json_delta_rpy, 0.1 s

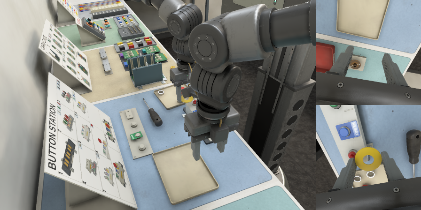R 380 -9 105, 1 0 -100, 100 -10 1, 49. L 487 292 173, 0 0 -100, -100 10 0, 56. Base. Camera 717 589 617, -27 -73 -62, -91 40 -8

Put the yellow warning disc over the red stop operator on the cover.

{"right": {"position": {"x": -8.6, "y": 1.4, "z": -2.4}, "grip": 0.39}}
